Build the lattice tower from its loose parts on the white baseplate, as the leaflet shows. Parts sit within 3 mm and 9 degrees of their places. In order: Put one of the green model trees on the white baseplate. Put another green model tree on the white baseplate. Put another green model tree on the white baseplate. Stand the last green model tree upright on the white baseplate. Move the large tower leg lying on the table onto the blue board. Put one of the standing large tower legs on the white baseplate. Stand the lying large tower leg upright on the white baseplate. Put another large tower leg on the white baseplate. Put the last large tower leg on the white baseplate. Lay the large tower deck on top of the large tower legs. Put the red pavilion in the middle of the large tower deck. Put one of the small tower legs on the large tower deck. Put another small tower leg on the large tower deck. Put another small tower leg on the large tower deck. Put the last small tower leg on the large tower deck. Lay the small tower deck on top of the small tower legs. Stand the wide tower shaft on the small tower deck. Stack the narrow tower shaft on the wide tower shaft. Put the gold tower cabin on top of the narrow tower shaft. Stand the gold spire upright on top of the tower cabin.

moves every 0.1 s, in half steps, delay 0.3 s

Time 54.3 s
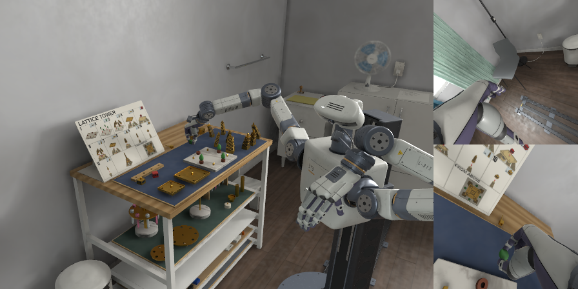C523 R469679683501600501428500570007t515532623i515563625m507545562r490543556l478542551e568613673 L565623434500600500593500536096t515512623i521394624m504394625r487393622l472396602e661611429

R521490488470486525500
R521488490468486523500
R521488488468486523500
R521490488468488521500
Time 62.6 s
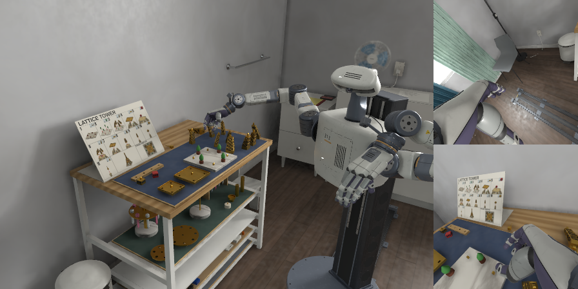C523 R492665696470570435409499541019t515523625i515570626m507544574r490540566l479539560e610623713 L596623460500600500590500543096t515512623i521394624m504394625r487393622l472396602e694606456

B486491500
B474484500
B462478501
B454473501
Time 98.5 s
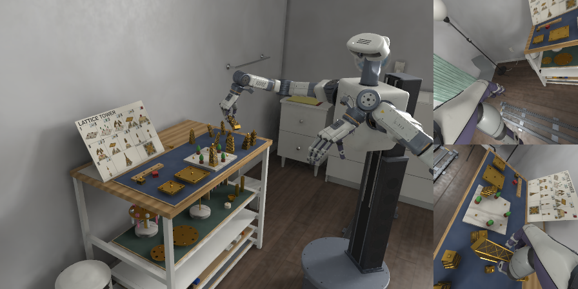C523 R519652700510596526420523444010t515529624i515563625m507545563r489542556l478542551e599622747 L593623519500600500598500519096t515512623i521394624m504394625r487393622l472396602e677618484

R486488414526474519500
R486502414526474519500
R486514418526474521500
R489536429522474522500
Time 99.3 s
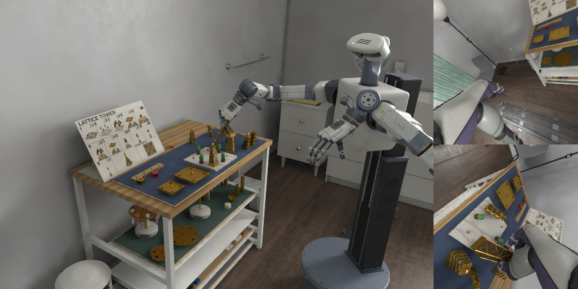C523 R512652669473578556436529429010t515529624i515563625m507545563r489542556l478542551e581625728 L593623519500600500598500519096t515512623i521394624m504394625r487393622l472396602e677618484

R501564492514480519500
R502538498
R502518500
R500502502500500502500
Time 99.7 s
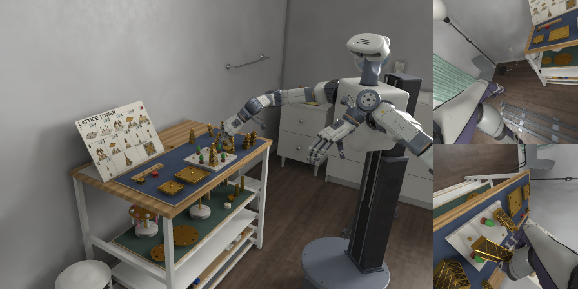C523 R511666664452565559444530423010t515529624i515563625m507545563r489542556l478542551e582632727 L593623519500600500598500519096t515512623i521394624m504394625r487393622l472396602e677618484

R500500500
hold
hold
R500508500498500496500
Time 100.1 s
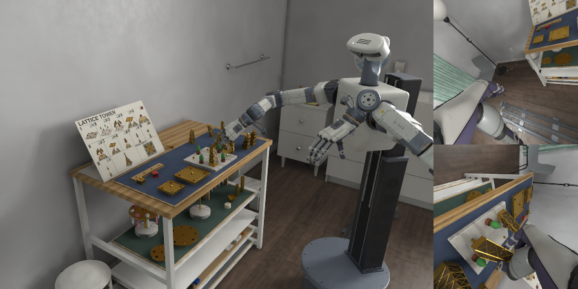C523 R511669664447561559446529421010t515529624i515563625m507545563r489542556l478542551e583633728 L593623519500600500598500519096t515512623i521394624m504394625r487393622l472396602e677618484

R498518500497500492500
R498522500
R498518500
R500516500
R502514500
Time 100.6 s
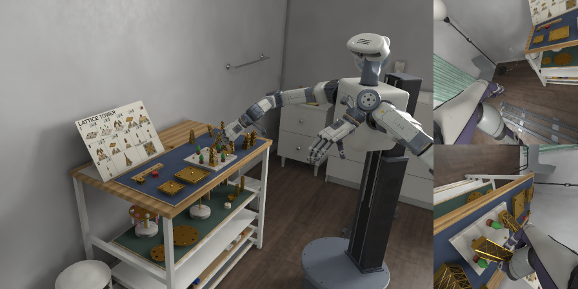C523 R511671664449563558446530421010t515529624i515563625m507545563r489542556l478542551e583634728 L593623519500600500598500519096t515512623i521394624m504394625r487393622l472396602e677618484

R502514500
R500514500
hold
R500504500
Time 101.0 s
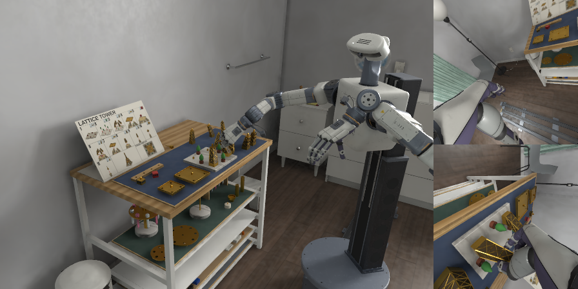C523 R511674664450564558447530421010t515529624i515563625m507545563r489542556l478542551e584635728 L593623519500600500598500519096t515512623i521394624m504394625r487393622l472396602e677618484

hold
hold
hold
R500500502t502511497i502489497
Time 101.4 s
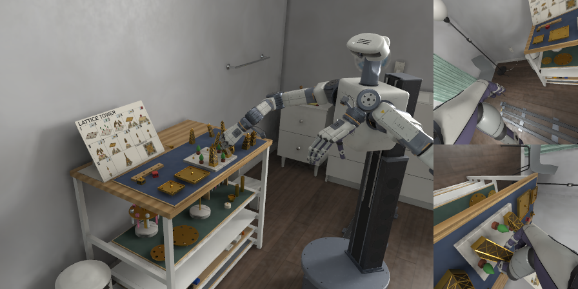C523 R511676664450564558447530421010t515529624i515563625m507545563r489542556l478542551e584636728 L593623519500600500598500519096t515512623i521394624m504394625r487393622l472396602e677618484

Rt501500500i500499500
Rt500498500i500502500
R498500500t500496500i500504500
Rt500492500i500509500m500500502r500499502l500499501
R500496498t500492500m500500504r500498506l501497503
R507482493t500496500m500500506r500499505l500499504
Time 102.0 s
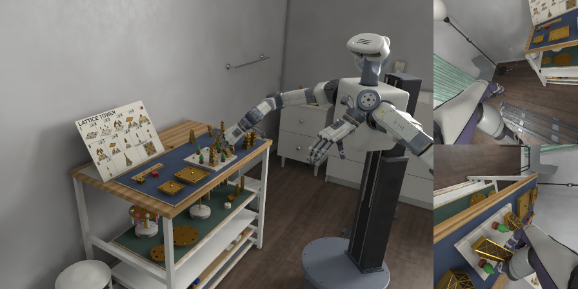C523 R511676664450564558447530421013t515527624i515565626m507545563r489542556l478542551e584636728 L593623519500600500598500519096t515512623i521394624m504394625r487393622l472396602e677618484

R515466485i500501500m500500506l500499503
R525454488498494498500m499500505r500500502l501500505
R534452499498486496500m499499505
R542462522499474494500m500500502r500500502l501500504
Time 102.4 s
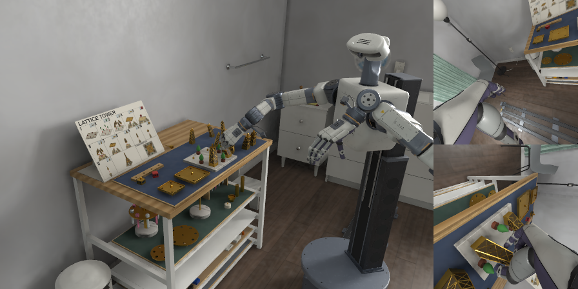C523 R511675663450564558447530421024t515520624i515573626m507545567r490541560l478540554e584636728 L593623519500600500598500519096t515512623i521394624m504394625r487393622l472396602e677618484

R544478540497466494500m500500502r500500502
R545488552497462494500m500500501r500500502
R545492554497462494500r500500502
R545490554497462492500
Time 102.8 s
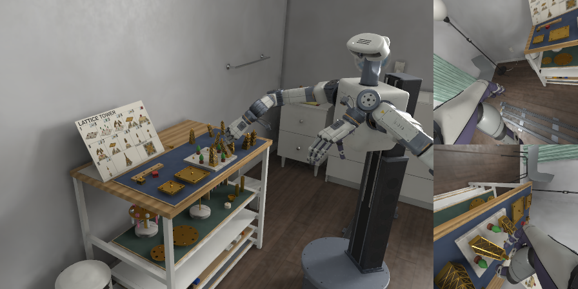C523 R517666663446566553455530416024t515520624i515574626m506544573r490541563l479539558e586632732 L593623519500600500598500519096t515512623i521394624m504394625r487393622l472396602e677618484

R543490554497462492500
R545490554499460490500
R545492556501460490500
R543492556501462492500
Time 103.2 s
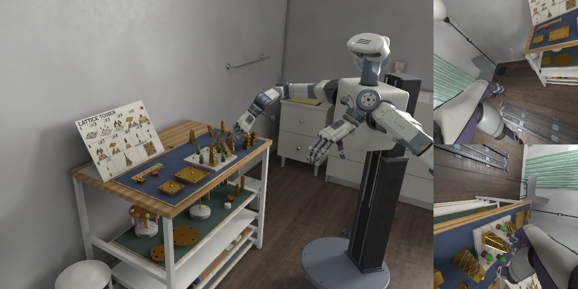C523 R526664672438569537479530407024t515520624i515574626m506544574r490541565l479539560e600625747 L593623519500600500598500519096t515512623i521394624m504394625r487393622l472396602e677618484

R541492554499462492500r500499501
R543490554501462492500
R543490554501462490500
R541490554503462490500
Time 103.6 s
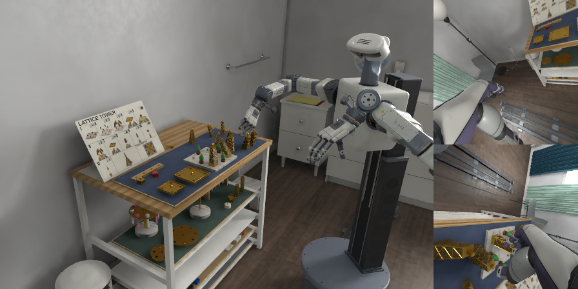C523 R533663681434572522502530405024t515520624i515574626m506544574r490541565l479539560e615616757 L593623519500600500598500519096t515512623i521394624m504394625r487393622l472396602e677618484

R541492554503462490500
R541492554503460492500
R541494552503460492500
R541494552503462492500
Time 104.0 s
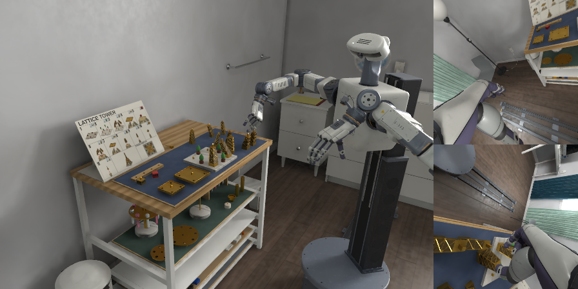C523 R543661692435576503531530410024t515520624i515574626m506544574r490540566l479539560e627610762 L593623519500600500598500519096t515512623i521394624m504394625r487393622l472396602e677618484

R541498552505462492500
R539504552505462492500
R534514545505460492500
R517530528505464492500
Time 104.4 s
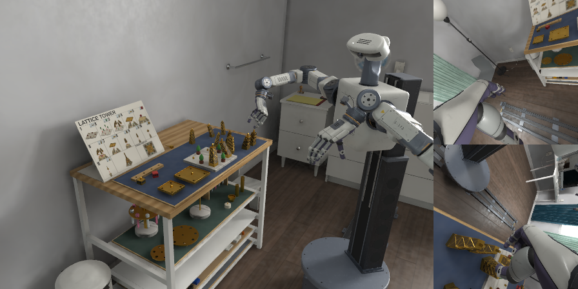C523 R551659701440579488554530421024t515520624i515574626m506544574r490540566l479539560e635606763 L593623519500600500598500519096t515512623i521394624m504394625r487393622l472396602e677618484

R499542510507468495500
R492534499504480496500
hold
hold
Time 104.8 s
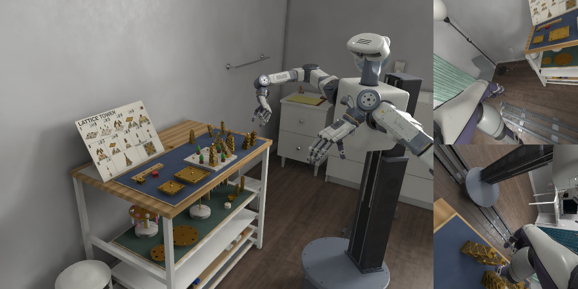C523 R558661710448582476574529439024t515520624i515574626m506544574r490540566l479539560e637604764 L593623519500600500598500519096t515512623i521394624m504394625r487393622l472396602e677618484

hold
hold
R492520495
R487540493
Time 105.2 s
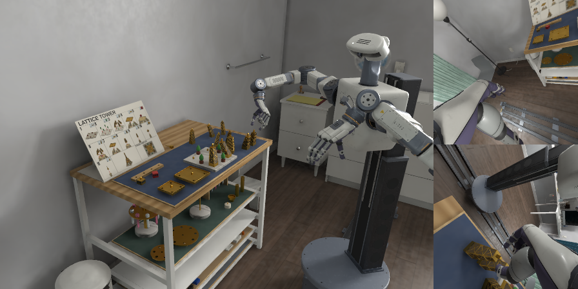C523 R557666709451583473579529446024t515520624i515574626m506544574r490540566l479539560e633607763 L593623519500600500598500519096t515512623i521394624m504394625r487393622l472396602e677618484

R485548491
R487540493t501505500i500495500
R490528495i501494499r500500499
R492520497t500504500i500496499r500501500
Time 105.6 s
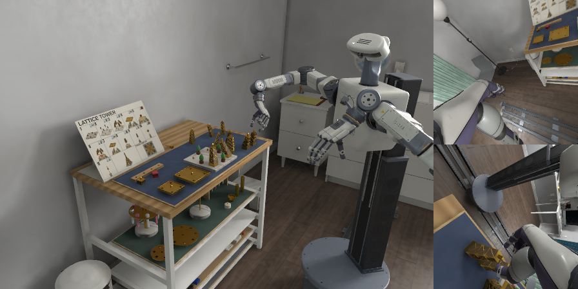C523 R556669709451583473579529446024t515520624i515574626m506544574r490540566l479539560e631608763 L593623519500600500598500519096t515512623i521394624m504394625r487393622l472396602e677618484

Rt500504499i500494499r500500499
Rt500499500i499501500r501500500
Rt500504499i500496499r500500499l500500499
Rt500502501i500497501r500500501l500499500
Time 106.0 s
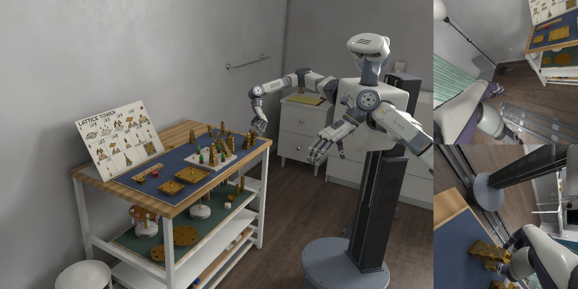C523 R554675708451583473579529446017t515525624i516569625m506544574r490540566l479539560e628610762 L593623519500600500598500519096t515512623i521394624m504394625r487393622l472396602e677618484

Rt500503501i500497501
Rt500503501i500497501
Rt500505500i500494500
Rt500502499i500497499
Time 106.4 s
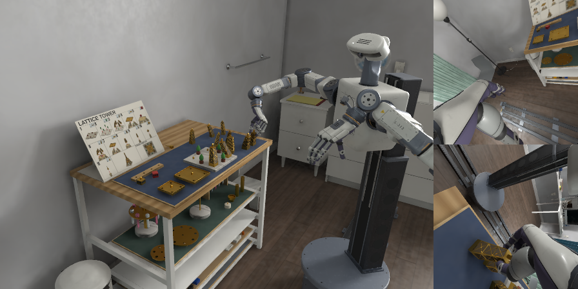C523 R554676707451583473579529446012t515528624i515566625m506544574r490540566l479539559e628610762 L593623519500600500598500519096t515512623i521394624m504394625r487393622l472396602e677618484

Rt500507498i501492498r500500499l500501499
Rt501513496i502487496m500500497r500500497l501500498
Rt502518495i503484495l501500497
R500492500t501517495m500500497r500500497l501501497
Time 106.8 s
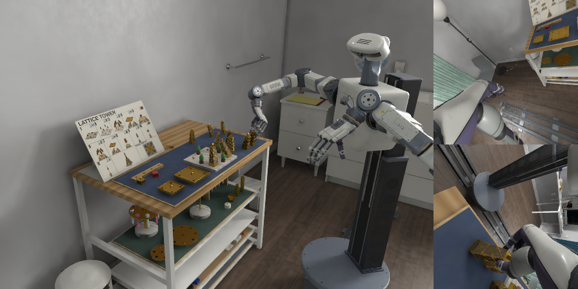C523 R554676707451583473579529446010t515529625i515564626m506544574r490540567l479539560e628610762 L593623519500600500598500519096t515512623i521394624m504394625r487393622l472396602e677618484

R500478500t501517495i502484494m500500497r500500497l501500497
R498454498m500500497r500500497l501500498
R492432495m500500497r500500497l500500498
R479416490
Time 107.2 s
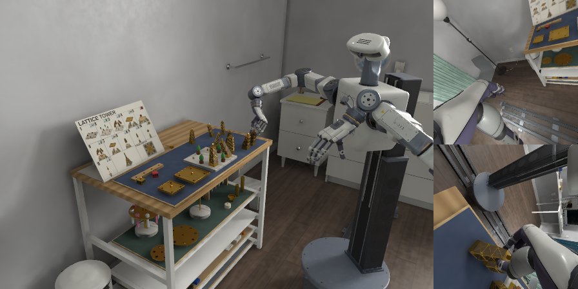C523 R554675707451583473579529446008t515530624i516563626m506544571r490540563l479539557e628610762 L593623519500600500598500519096t515512623i521394624m504394625r487393622l472396602e677618484

R458410480m500500497r500501497l500500498
R435418468
R416436458m500500497r500501498l500501498e403524465
R402460453
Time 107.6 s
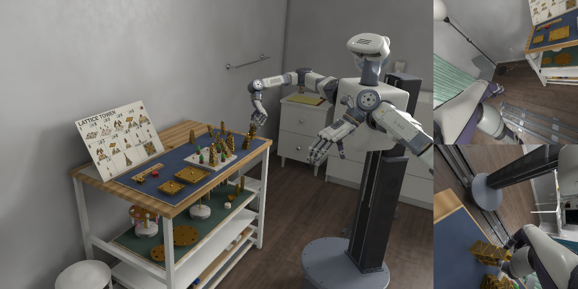C523 R552664707451583473579529446008t515530624i515562625m506544568r490540560l479539554e628609762 L593623519500600500598500519096t515512623i521394624m504394625r487393622l472396602e677618484

R396474450m500501498r499501499
R396484448
R394486448r500501499l500501499
R394488450502500502500e405502421
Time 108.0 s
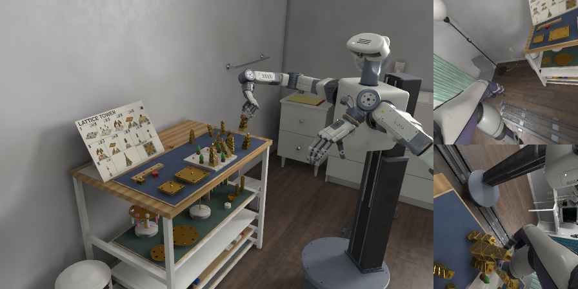C523 R537650699451583473579528446008t515530624i515562625m506544564r490541558l479540552e611614756 L593623519500600500598500519096t515512623i521394624m504394625r487393622l472396602e677618484

R394490448e410494413
R394502448m500500499r499501499e416486408
R398522450
R411548460
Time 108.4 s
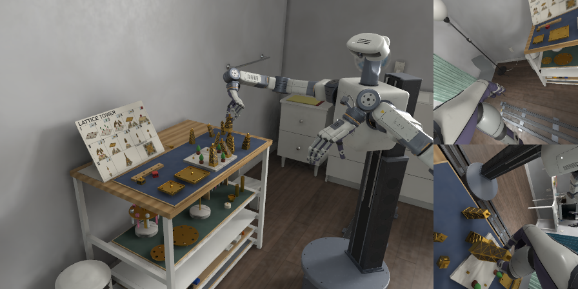C523 R517648689452583472579528446009t515530624i515562625m506545563r490542557l478541551e591617741 L593623519500600500598500519096t515512623i521394624m504394625r487393622l472396602e677618484

R435572470
R459582484
R480574494500502502500
R494552499
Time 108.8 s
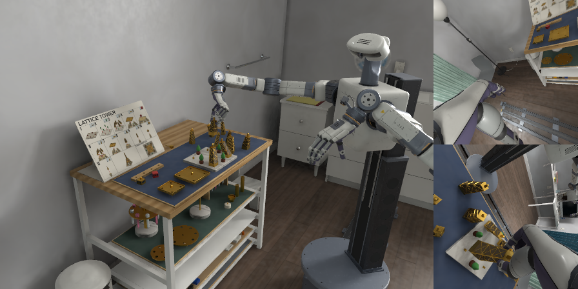C523 R497651680452583473580528447009t515530624i515562625m506545562r489542556l478541551e575615722 L593623519500600500598500519096t515512623i521394624m504394625r487393622l472396602e677618484

R500526500
hold
hold
R500510500506500501500
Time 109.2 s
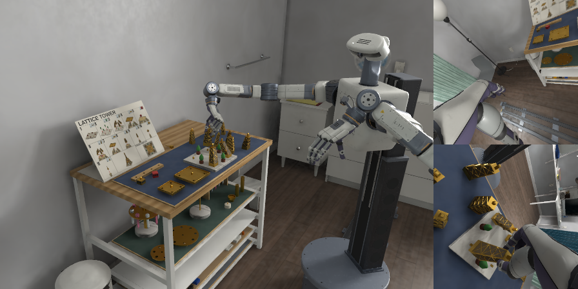C523 R492665677451583473579529446009t515530624i515562625m506545562r489542556l478541551e572620715 L593623519500600500598500519096t515512623i521394624m504394625r487393622l472396602e677618484

R500518500510502499500
R500522498
R500518500
R502516500
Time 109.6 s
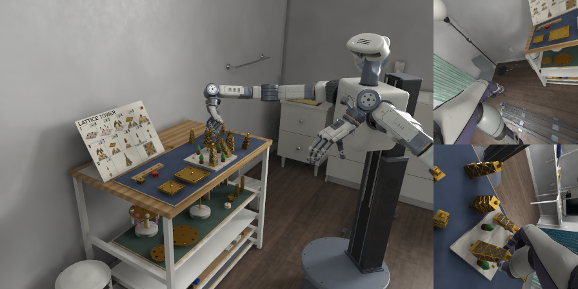C523 R492666677451583474579530446009t515530624i515562625m506545562r489542556l478541551e572621716 L593623519500600500598500519096t515512623i521394624m504394625r487393622l472396602e677618484

R500516500
R500516500
R500514500
R500508500
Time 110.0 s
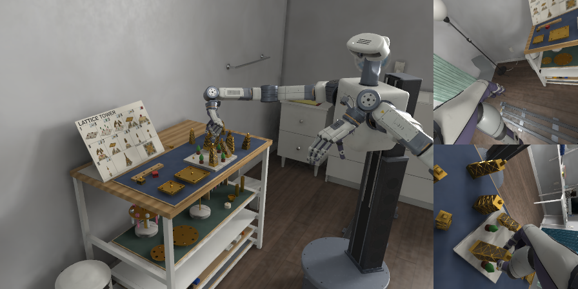C523 R492670677451584477578531446009t515530624i515562625m506545562r489542556l478541551e572622715 L593623519500600500598500519096t515512623i521394624m504394625r487393622l472396602e677618484

hold
hold
hold
Rt501513496i502488496
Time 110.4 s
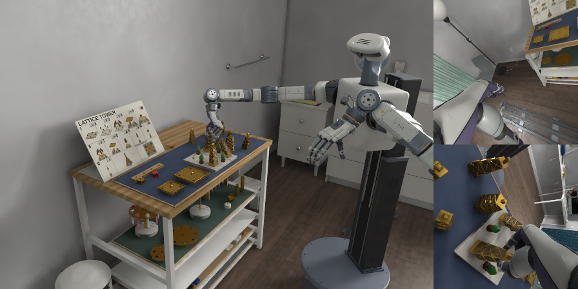C523 R492672677451584477578531446009t515530624i515562625m506545562r489542556l478541551e572624715 L593623519500600500598500519096t515512623i521394624m504394625r487393622l472396602e677618484

R500500500t500504499i500496499
Rt500499500i500501500
Rt500497500i500503500
Rt500495500i500505500
R500496500t500492500i500509500m500499505r500500503l500500503
R504482502t500494500i500507500m500499506r500499504l500499503
R510466505t500497500m500500506r500498507l501498506
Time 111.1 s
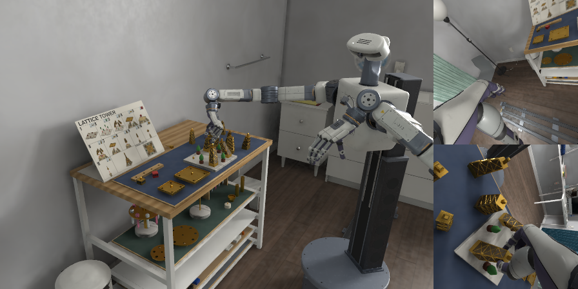C523 R492672677451584477578531446013t515527625i515565625m506545562r489542556l478541551e572624715 L593623519500600500598500518096t515512623i521394624m504394625r487393622l472396602e677618484

R515448507m500500506r500499504l501499504e506478525
R515438507m500499505r500500503l500500503e508472525
R514438505m500499504r500500502l500500502e504472518
R510448505i500499500m500500502e503476512
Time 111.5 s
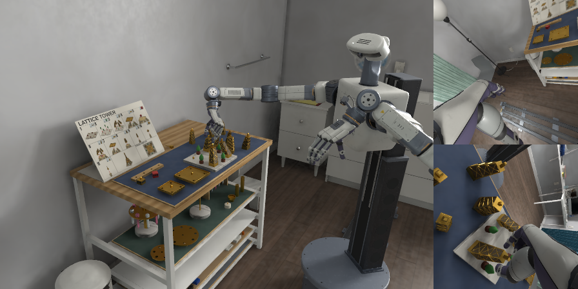C523 R493668678451584477578531446023t515521625i515573625m506544569r490541562l478540556e573623716 L593623519500600500598500519096t515512623i521394624m504394625r487393622l472396602e677618484

R504470500r500500502e500486504
Rm500500501l501500501
R500500500r500500501
Rr500499501
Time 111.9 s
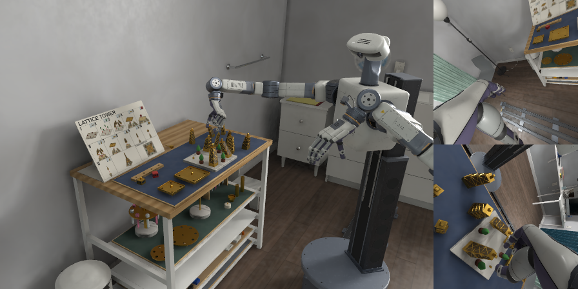C523 R495657679451584477578531446022t515521625i515573625m506544574r490541564l478540558e574618720 L593623519500600500598500519096t515512623i521394624m504394625r487393622l472396602e677618484

hold
B502502499
B507507497
B515515494
B523523491
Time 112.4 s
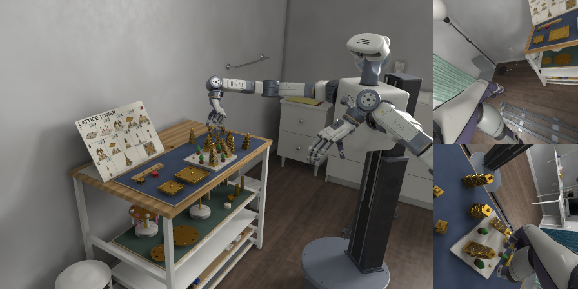C523 R495657679451584477578531446022t515521625i515572625m506543574r490540566l479540559e574617720 L593623519500600500598500519096t515512623i521394624m504394625r487393622l472396602e677618484

B530531488
B535537486
B541543483
B543547482
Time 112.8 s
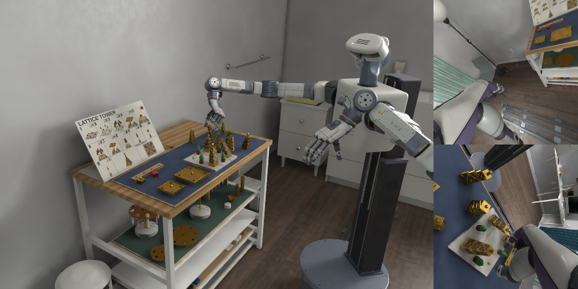C523 R492656676451584478578531445022t515521625i515572625m506543574r490540566l479540559e572617716 L588623515500600500599500517096t515512623i521394624m504394625r487393622l472396602e670618478

B545552480
B546553480
B546553480
B543552481
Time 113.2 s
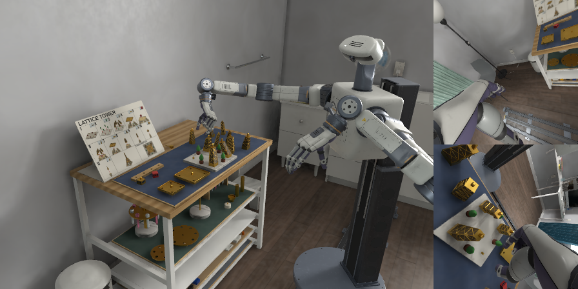C523 R482657665450584480575531442022t515521625i515572625m506543574r490540566l479540559e563617701 L570623499500600500599500512096t515512623i521394624m504394625r487393622l472396602e651618459

B540551481
B535546483
B530540486
B524532489
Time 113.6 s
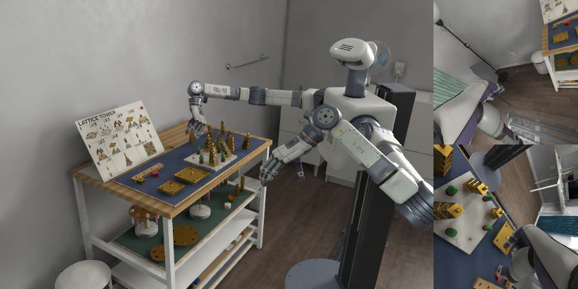C523 R469657650449584483572531437022t515521625i515572625m506543574r490540566l479540559e553617682 L547624480500600500600500507096t515512623i521394624m504394625r487393622l472396602e626618436

B518525491
B511516494
B505508497
hold
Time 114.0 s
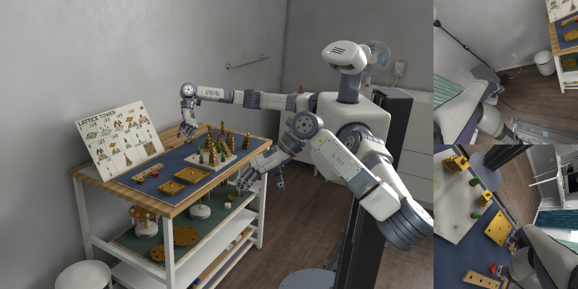C523 R461657640448584485569531435022t515521625i515572625m506543574r490540566l479540559e545617668 L532624467500600500600500503096t515512623i521394624m504394625r487393622l472396602e608618418

hold
hold
hold
hold
